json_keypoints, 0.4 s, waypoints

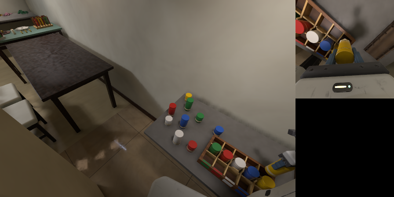R 416 -279 161, 0 0 -100, 45 -89 0, 48. Base. Camera -3 184 773, 64 30 -71, 42 -91 0
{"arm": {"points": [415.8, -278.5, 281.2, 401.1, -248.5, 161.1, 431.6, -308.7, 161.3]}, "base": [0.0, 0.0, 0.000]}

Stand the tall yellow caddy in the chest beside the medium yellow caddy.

{"arm": {"points": [416.0, -278.7, 256.0, 403.2, -252.1, 136.0, 430.1, -305.4, 136.1]}}
